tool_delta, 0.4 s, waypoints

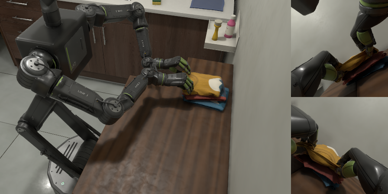R 223 867 960, 67 74 -5, 74 -67 -4, 3, tips 15 35 126, 19 54 126, 4 52 127, -13 47 122, -28 49 109. L 227 867 1079, 84 47 -27, -45 88 15, 2, tips 15 -36 125, 20 -54 126, 4 -51 127, -12 -47 122, -28 -49 110. Base. Camera 933, 0 70 72, 100 -1 0

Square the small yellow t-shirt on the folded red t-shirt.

R498554441504500500497t503528489i500486494m501491495r500500500l500500500 L502438495492489494498t502480493i500514494m500506497r500500500l500500500 B500500500
